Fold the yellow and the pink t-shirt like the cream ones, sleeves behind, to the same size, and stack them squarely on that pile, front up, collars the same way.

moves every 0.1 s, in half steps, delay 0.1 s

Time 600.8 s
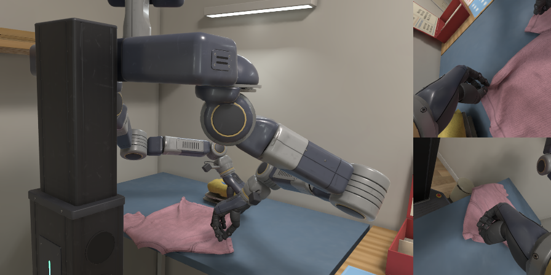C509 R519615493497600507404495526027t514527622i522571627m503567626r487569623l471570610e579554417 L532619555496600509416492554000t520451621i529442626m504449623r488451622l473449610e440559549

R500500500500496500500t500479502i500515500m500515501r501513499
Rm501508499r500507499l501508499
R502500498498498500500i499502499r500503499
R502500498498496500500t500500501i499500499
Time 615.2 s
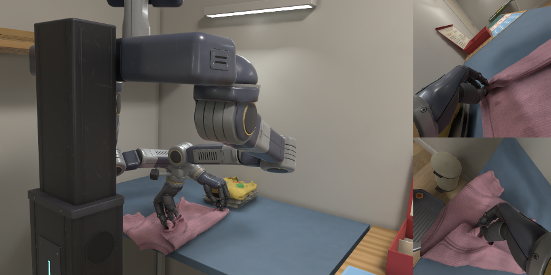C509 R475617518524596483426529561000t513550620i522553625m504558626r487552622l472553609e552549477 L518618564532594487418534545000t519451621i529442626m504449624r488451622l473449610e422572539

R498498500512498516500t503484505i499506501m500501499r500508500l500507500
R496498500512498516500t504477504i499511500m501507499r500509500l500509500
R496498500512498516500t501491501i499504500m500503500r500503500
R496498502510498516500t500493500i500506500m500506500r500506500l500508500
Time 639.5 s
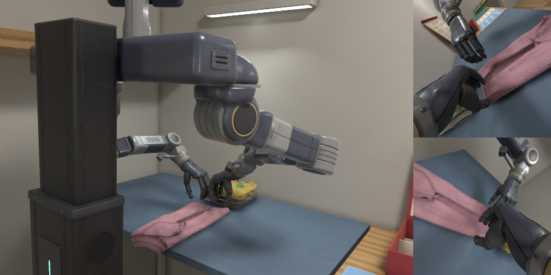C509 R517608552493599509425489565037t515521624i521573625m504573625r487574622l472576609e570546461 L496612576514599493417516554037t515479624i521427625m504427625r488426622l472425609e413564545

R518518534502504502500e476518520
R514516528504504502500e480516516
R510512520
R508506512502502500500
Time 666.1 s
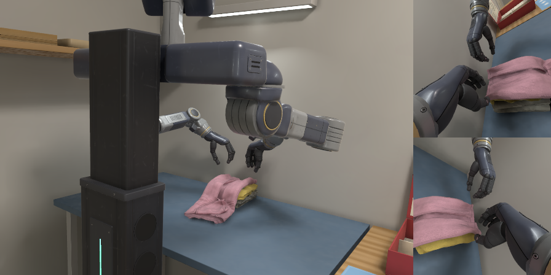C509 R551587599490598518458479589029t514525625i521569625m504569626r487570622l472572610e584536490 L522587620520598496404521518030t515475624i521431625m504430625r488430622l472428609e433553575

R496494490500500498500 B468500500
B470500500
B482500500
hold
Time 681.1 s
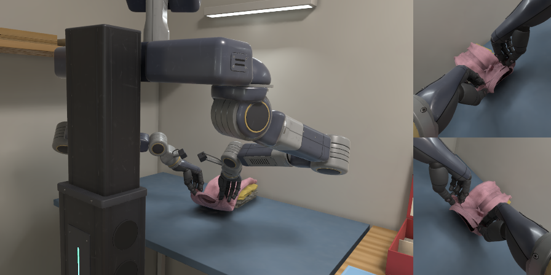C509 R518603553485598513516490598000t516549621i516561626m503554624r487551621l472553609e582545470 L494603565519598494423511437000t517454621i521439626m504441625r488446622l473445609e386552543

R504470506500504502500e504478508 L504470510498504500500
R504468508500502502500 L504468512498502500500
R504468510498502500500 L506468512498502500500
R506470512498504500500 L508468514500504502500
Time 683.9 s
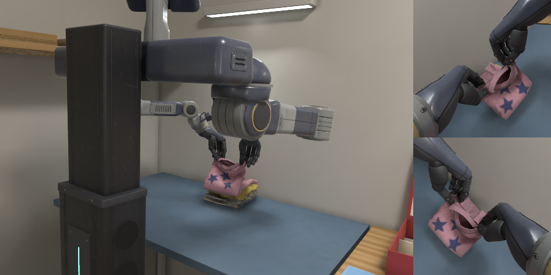C509 R539581586483599505526500596000t517549621i516561626m504555624r487551621l472553609e574528487 L516580601510598485416501446000t518454621i521439626m504441625r488446622l473445609e415529571

R518508522 L518510524500500504500
R516510520498502500500 L516508520
R514510518 L514508518498500502500e526500506
R512510516498500502500 L512510516
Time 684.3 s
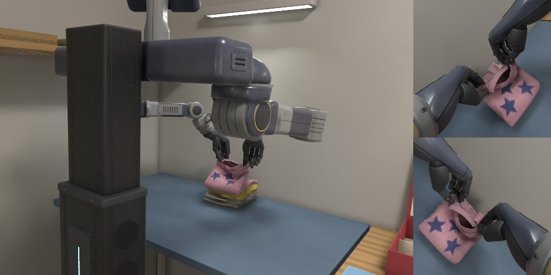C509 R543583592483599503527502596000t517549621i516561626m504555624r487551621l472553609e570530490 L520583607508598485416499446000t518454621i521439626m504441625r488446622l473445609e421530572

R512510514 L512508514
R510508510 L510508512500500502500
R508508508500500500500 L508508508
R506506506 L506506504
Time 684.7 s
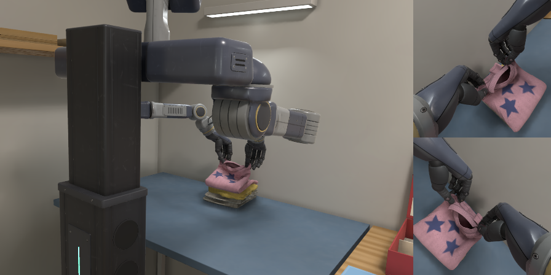C509 R545585596482598502527503596000t517549621i516561626m504555624r487551621l472553609e567531493 L522585611507598484416497446000t518454621i521439626m504441625r488446622l473445609e425531573

R504504504 L504504504
R502502500 L504502502
L502500498
hold
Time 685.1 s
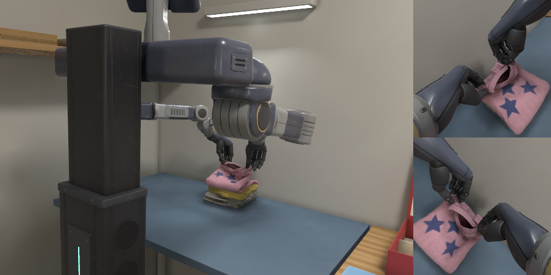C509 R546587597482598502527503596000t517549621i516561626m504555624r487551621l472553609e566532493 L523587612507598484416497446000t518454621i521439626m504441625r488446622l473445609e426532573

hold
R500498496498500500500
hold
hold
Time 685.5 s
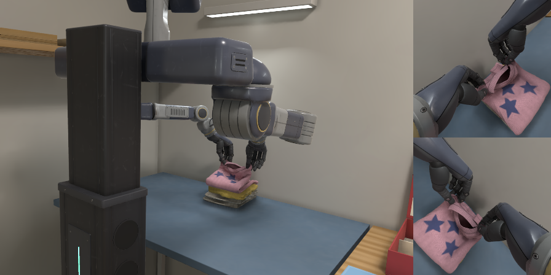C509 R546587597482598501527504596000t517549621i516561626m504555624r487551621l472553609e566532494 L523587612507598484416497446000t518454621i521439626m504441625r488446622l473445609e426532573

hold
R504500500 L502500500500500502500
R506502502 L504502504
R506504504 L506504506
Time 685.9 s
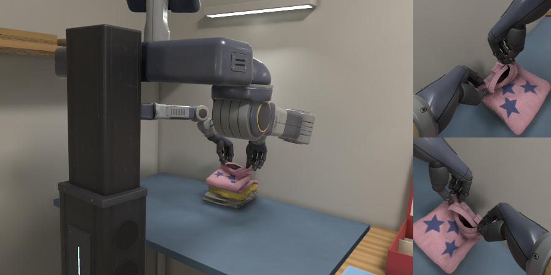C509 R547587598482598501527504596000t517549621i516561626m504555624r487551621l472553609e565532494 L524587613506598484416496446000t518454621i521439626m504441625r488446622l473445609e428532573

R508506506 L506506508498500502500
R508506508 L508506510
R508506508500502500500 L508506510
R508508506 L506508508
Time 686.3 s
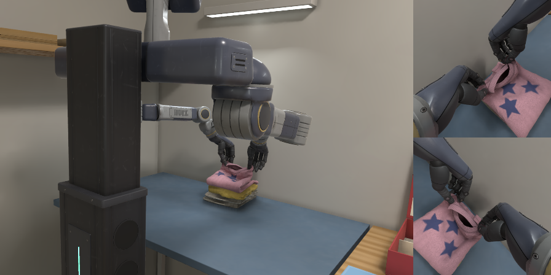C509 R548589600482598500527505596000t517549621i516561626m504555624r487551621l472553609e562533496 L525589615505598482416495446000t518454621i521439626m504441625r488446622l473445609e431533573

R506508504500500500500 L506508506500500502500
R506510504 L506510506
R506510504 L506510506
R506512504 L504512506
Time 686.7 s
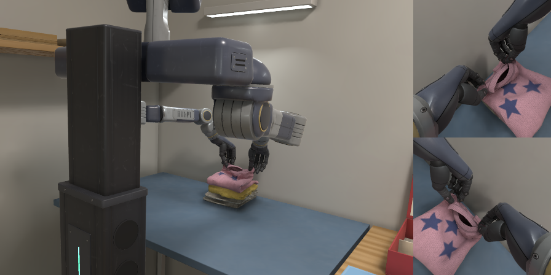C509 R550591602482598500527505596000t517549621i516561626m504555624r487551621l472553609e559534498 L526591617504598482416494446000t518454621i521439626m504441625r488446622l473445609e434534573

R504512502 L504512504
R502510500 L504510502
R502506498500502500500 L504506500
R502502498
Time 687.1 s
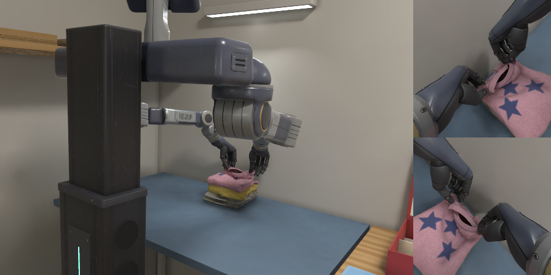C509 R550594603482598500528505596000t517549621i516561626m504555624r487551621l472553609e557535499 L527594619504598482416494446000t518454621i521439626m504441625r488446622l473445609e436536573

hold
hold
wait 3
R500498494
R500496492
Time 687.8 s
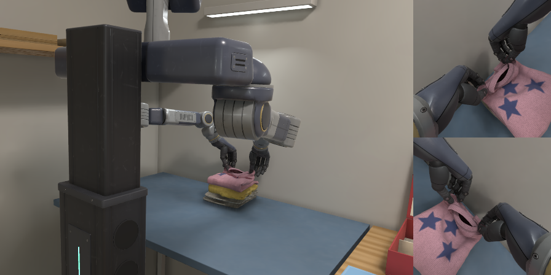C509 R551594603482598500528505596000t517549621i516561626m504555624r487551621l472553609e557535499 L527594619504598482416494446000t518454621i521439626m504441625r488446622l473445609e436536573

hold
hold
hold
hold
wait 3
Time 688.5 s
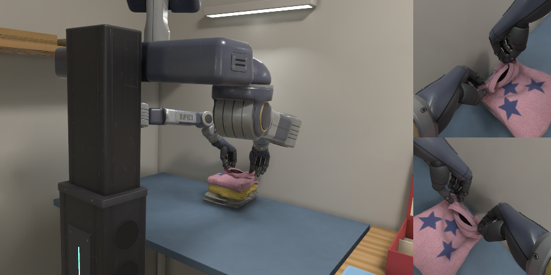C509 R551594603482598500528505596000t517549621i516561626m504555624r487551621l472553609e557535499 L527594619504598482416494446000t518454621i521439626m504441625r488446622l473445609e436536573

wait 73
R500498496504500498500t502521488i503477491m501493497r500501500l500501500 L500498498502500496500t502478488i499521491l500499500
R502498498510502494500t500508496i503484494m501498499r500505500l500504500e512498494 L502498498508500492500t500491496i500514495m500504498r500497500l499497500e488504500
R502498500514504494500t499489502i504496497m500505500r500508500l500507500 L502498498510498488500t498508502i501503498m500499500r500492500l499492500
R500496500516504494500t498483504i503501499m500507501r500508500l500509500 L504496498510498486500t498514503i501500499m500497500r500492500l500492500
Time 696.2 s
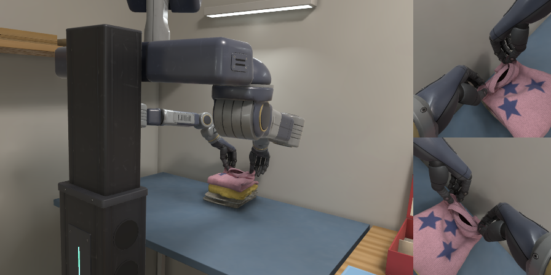C509 R551594604485599507529498596000t518547621i519560626m504556624r487555621l472556609e560535497 L528594619510599487416501446001t517456622i521439626m504441625r488444622l472441609e433537573

R500498500516504494500t497480504i503503499m500509501r500509500l500508500 L504496498512498486500t497517503i500497499m500495500r500492500l500493500
R500498502516504494500t498486502i502506501r500507500l500507500 L504496498512496486500t498515502i500495501l500496500
R502498502514504492500t499493500i501505500m500505500r500506500l500506500 L502500498510496488500t499508501i500495501m500496501r500496500l500496500
R500498500514502492500t500498500i500503500m500502500 L502498498510498488500t500502500
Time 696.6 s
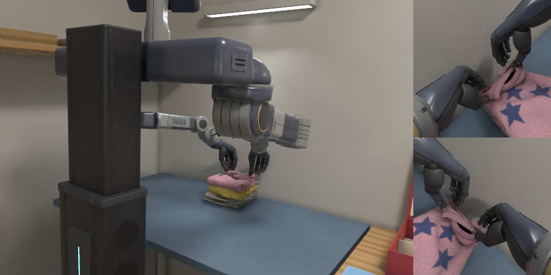C509 R551594605491598519532485594021t515528625i521564625m504565625r487564621l472566609e564535494 L529594620520598495418514444023t515473625i521436626m504436625r488436622l472434609e428540571

R500498500516502494500t500498500i500503500m500503500r500504500l500504500 L504498498510498486500t500501500i500497500m500497500r500497500l500496500
R500500500516504494500e508502494 L504498498510498486500e486514492
R502500498516504494500t500497500i500503500m500503500r500504500l500504500 L502498496512498486500t500502500i500497500m500497500r500496500l500496500
R502498500516504494500 L502498496512496486500
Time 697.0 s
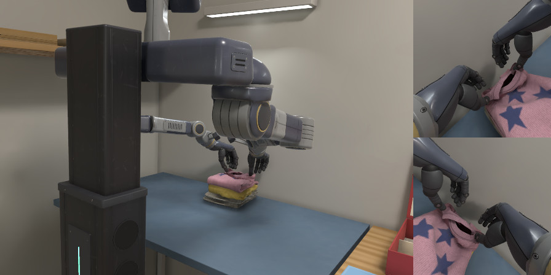C509 R552594607497595532533471590027t515526624i521568625m504568625r487569621l472571609e566536492 L530594620532595505422529445027t515474625i521432626m504432625r488431622l472429609e424543570

R500500500514504494500 L502500498510496488500m500498500
R500500500514504494500i500501500m500501500 L502500498510498488500
R502500500512502494500e498512498 L504498498508498490500
R502498502 L506498502
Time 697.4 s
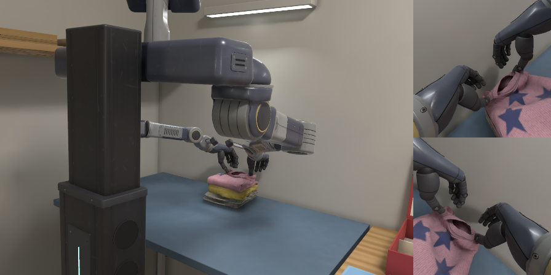C509 R552594608501592540534462586029t515525624i521569625m504569625r487570621l472572609e567539491 L531594621539591511425538446029t515475624i521431626m504431625r488430622l472428609e421548568

R504496504502500500500 L506498506502500498500
R506498504 L506498506
R506498504 L506498506
R504498502 L508496506
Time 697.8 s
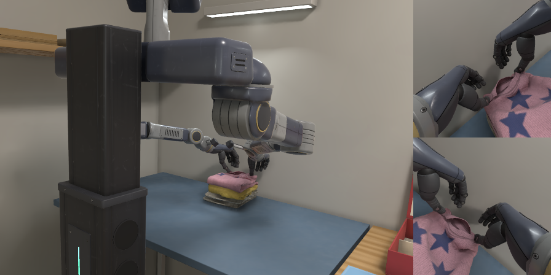C509 R553594609501591541534461586030t515525625i521569625m504569625r487570621l472572609e566539492 L532594623540591512426539446029t515475624i521431626m504431625r488430622l472428609e423548568

R504498502 L506496506
R506498504 L506498504
R504498504 L506498504
R504498502 L504498502
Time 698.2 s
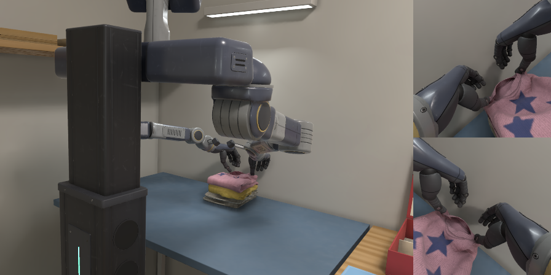C509 R554594611501591541534461586030t515525625i521569625m504569625r487570621l472572609e565539493 L534594625540591512426539446029t515475624i521431626m504431625r488430622l472428609e425548568

hold
hold
hold
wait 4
R500490496 L500490496e504490504
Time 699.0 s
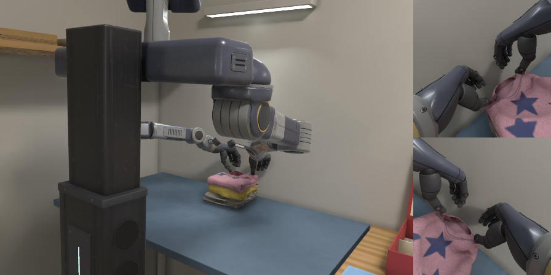C509 R555594611501591541534461586030t515525625i521569625m504569625r487570621l472572609e564539493 L534594625540591512426539446029t515475624i521431626m504431625r488430622l472428609e426548568

R500482494 L500482496e502484506
R500472494 L498474496
R500466492 L498468496
R502462490 L496466496
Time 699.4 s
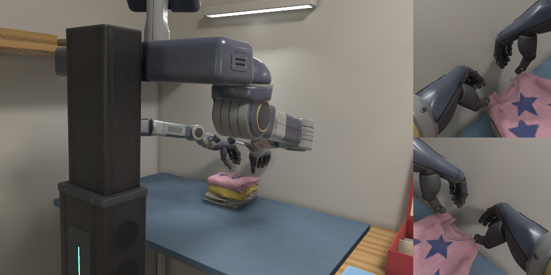C509 R555588611501591541534461586030t515525625i521569625m504569625r487570621l472572609e566536492 L534589625540591512426539446029t515475624i521431626m504431625r488430622l472428609e425544569

R502466488498500500500 L494468496500500502500
R502472480494498500500e514472496 L490470496498504504500
R504474470490496500500 L484474496498506508500
R506478460490496500500 L474476496498506510500
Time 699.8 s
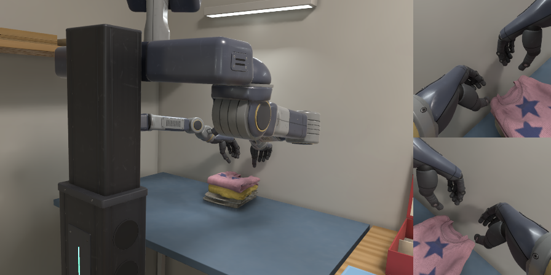C509 R555582607501593537532465588030t515525625i521569625m504569625r487570621l472572609e571530490 L531583625537593510423536447029t515475624i521431626m504431625r488430622l472428609e423541570

R508480452490496500500 L468478496498506510500
R508482448490496500500 L462480494498506510500
R508486446490496500500 L458482494500504510500
R508490446490496500500 L456486496498504510500e478484498
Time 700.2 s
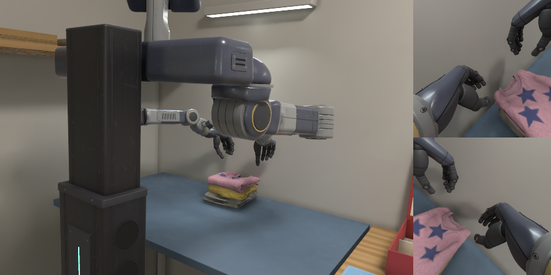C509 R557579596500595530530471591030t515525625i521569625m504569625r487570621l472572609e578526483 L522579625530595508419530450029t515475624i521431626m504431625r488430622l472428609e417537570

R506492448490496498500e524478472 L458490494498506510500e480484498
R506496450490498498500 L460494492500506510500e482486498
R506498452490498498500 L462496492500504510500
R504500454492496498500 L464498492500504510500
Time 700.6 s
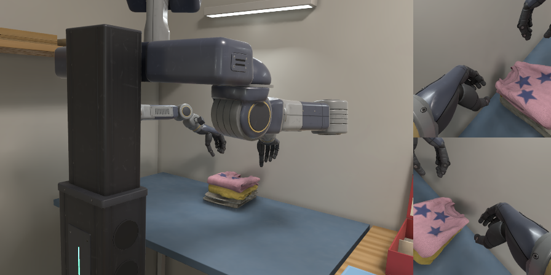C509 R559578585501597523527478594030t515525625i521569625m504569625r487570621l472572609e583522476 L513578624523597506415523453029t515475624i521431626m504431625r488430622l472428609e412534569

R504498454492496498500 L464498490500504508500
R504498454492498498500 L464498490500502508500
R504498454492498498500 L466498488500502508500
R504500458494498498500 L470498488500502508500
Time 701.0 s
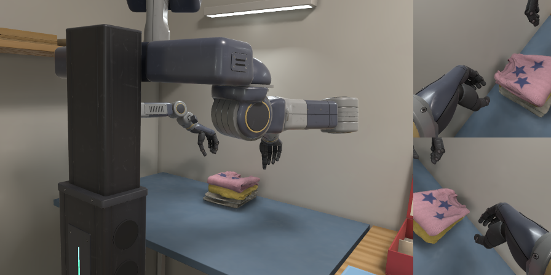C509 R560578574503599517524483596030t515525625i521569625m504569625r487570621l472572609e587520470 L504578622516599506412517455029t515475624i521431626m504431625r488430622l472428609e407533567

R504500464494498500500e510488482 L472498490502502508500
R502498472496498500500e506488486 L480498492
R500498480e504494492 L486498494500500504500
R500500488498500500500 L492498496
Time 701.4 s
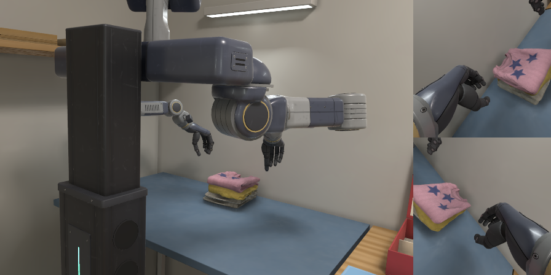C509 R560578569503599514523485596030t515525625i521569625m504569625r487570621l472572609e589518466 L500578620512599506411514456029t515475624i521431626m504431625r488430622l472428609e404531566

hold
L500500496
hold
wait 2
R500498498
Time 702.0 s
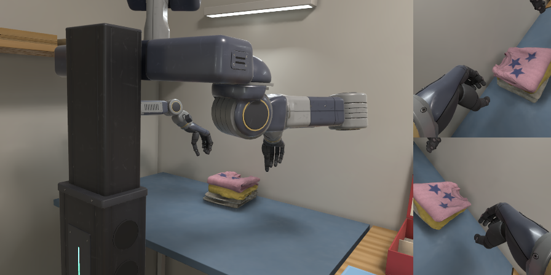C509 R560578569503599514523486596030t515525625i521569625m504569625r487570621l472572609e589518466 L499578620512599506411513456029t515475624i521431626m504431625r488430622l472428609e403531566

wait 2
R500500492t500496500i500504500m500504500r500503500l500504500 L496498496t500504500i500497500m500497500r500497500l500497500
R500500486t500487500i500512500m500512500r500512500l501511500 L492498492t500512500i500488500m500488500r500489500l500488500
R498498478t500480500i500520500m500517500r500515501l500519499 L488498488502502498500t500520500i500480500m500481500r500486501l501484500
R500498470502502498500t500475500i500525500m500520501r500520501l500522496 L484498486t500525500i500475500m500477501r500480501l500480497
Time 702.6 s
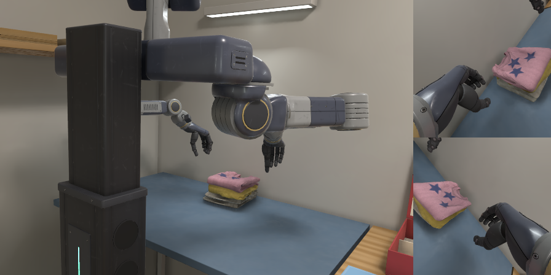C509 R560578566503599514523486596051t515514625i521580625m504580626r487580622l472583609e590518464 L498578619513599506411514456050t515485625i521420626m504420625r488421622l472417610e402531564

R500498464t501477499i500523499m500524500r500526500l500521493 L480498484500500498500t501523499i500477499m500476500r500478500l501483494
R500500460502500500500t500482498i500514499m500520499r500521499 L476498482t501519498m500481500r500478499l500485493
R500500458502500500500t500490498m500513499 L476498480502500498500i500492498
R500498456502502500500i500504499l500502499 L474498480502500498500t500505499i500496499
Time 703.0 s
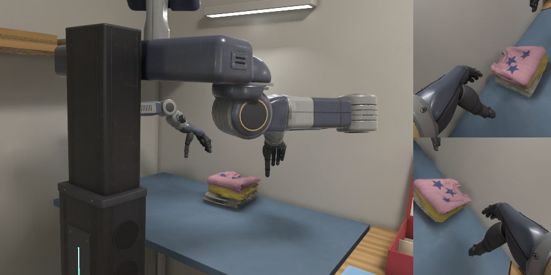C509 R560578558504599515524484596096t515489623i521603625m504605625r487606622l472604603e592519457 L493578616514599507411516457096t515511623i521397625m504395626r487395622l473399604e396533561

R500498456502502500500 L472498480500500498500l499496498
R500500456502502500500e510502464 L472498480500500498500
R500500456e508500462 L474498480502500498500
R500498456502500498500e506498464 L474498480502500498500e478506482
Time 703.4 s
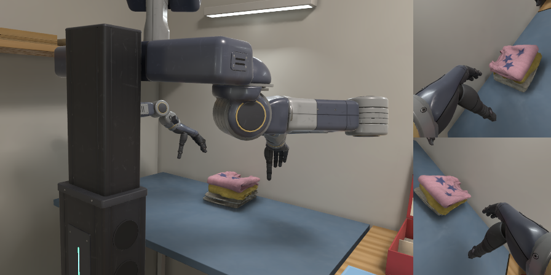C509 R561578549504598517525482595096t515488623i521606624m504606625r487607622l472604602e594520449 L487578612516598508412518457096t515512623i521394624m504394626r487393622l472396602e390536556

R500498456e506500462 L474498480500500498500e476498480
R500500456502502500500e506504462 L474498480500500498500
R500500456502502500500e504506462 L474500480502500498500
R500500456502502500500e504502460 L474498480
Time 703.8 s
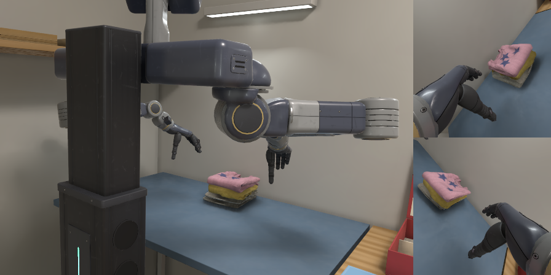C509 R561578539505598519526480595096t515488623i521606624m504606625r487607622l472604602e595520440 L481578608517598509412520457096t515512623i521394624m504394626r487393622l472395602e384536550

R500500456502500500500e500504458 L472498482500500498500
R500498456502500500500e500500460 L474498482
R500500456502502500500 L474500480500500498500
R500500456 L474500480502500498500
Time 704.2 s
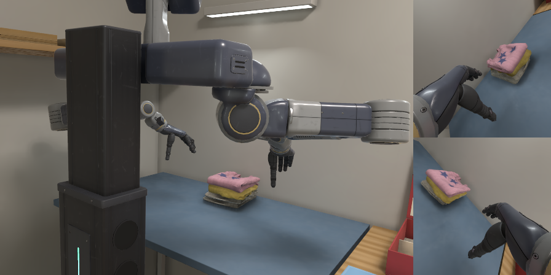C509 R561578530506598521527479594096t515488623i521606624m504606625r487607622l472604602e595521430 L475578604519598509412521457096t515512623i521394624m504394626r487393622l472395602e380538544

R500500456502500498500 L474498480502502498500
R500500456502500498500 L472498480
R498500458502502500500 L474498482500500498500
R498498460 L476500484
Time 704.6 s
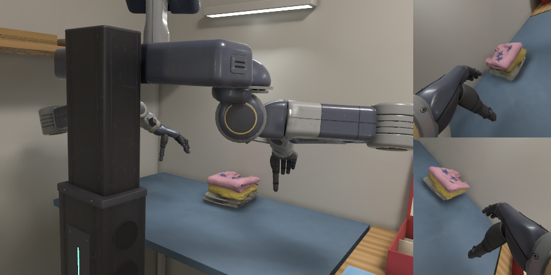C509 R561578521507597522528477593096t515488623i521606624m504606625r487607622l472604602e594523419 L470578600520597510412523457096t515512623i521394624m504394626r487393622l472395602e376540537

R500500466502500500500e490494462 L478500484502500498500
R502500470 L482500486
R500500476 L486498490500500498500
R498498484 L490498492
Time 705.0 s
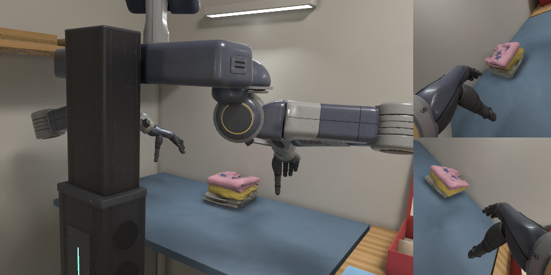C509 R561578514507597523528476593096t515488623i521606624m504606625r487607622l472604602e592522411 L466578598522597511413524458096t515512623i521394624m504394626r487393622l472395602e373542532

hold
hold
R500500498
hold
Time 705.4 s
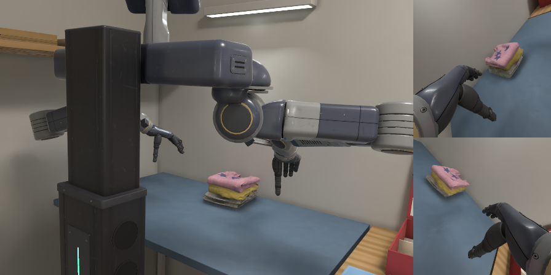C509 R561578514507597523528476593096t515488623i521606624m504606625r487607622l472604602e592521410 L465578597522597511413524458096t515512623i521394624m504394626r487393622l472395602e373543531

hold
hold
hold
L498500498
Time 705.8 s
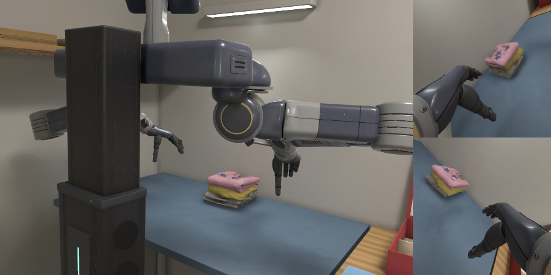C509 R561578514507597523528476593096t515488623i521606624m504606625r487607622l472604602e591521410 L465578597522597511413524458096t515512623i521394624m504394626r487393622l472395602e373542531

hold
hold
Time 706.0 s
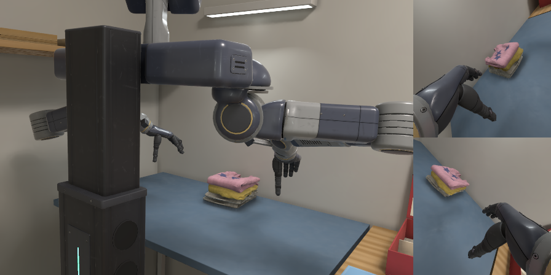C509 R561578514507597523528476593096t515488623i521606624m504606625r487607622l472604602e592521410 L465578597522597511413524458096t515512623i521394624m504394626r487393622l472395602e373543531

hold
hold
hold
hold
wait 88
done
